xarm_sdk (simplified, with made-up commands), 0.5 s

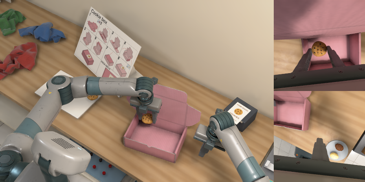R 588 -266 168, 6 21 -98, 10 -98 -20, 0. L 684 29 119, 17 3 -99, 13 -99 0, 56. Base. Camera -335 -474 1581, 58 32 -75, 46 -89 -2
right.set_servo_cartesian([588.1, -266.2, 168.1, -168.5, -4.4, 4.7])
right.set_gripper_position(0)
left.set_servo_cartesian([684.0, 28.9, 119.3, -179.7, -9.6, 7.2])
left.set_gripper_position(375)
base.move(0.0, 0.0, 0.0)

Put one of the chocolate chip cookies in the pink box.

right.set_servo_cartesian([588.2, -266.6, 167.9, -168.5, -4.4, 4.7])
right.set_gripper_position(3)
left.set_servo_cartesian([691.9, -67.4, 114.5, -180.2, -10.1, 4.9])
left.set_gripper_position(362)
base.move(-0.1, 0.1, 0.0)
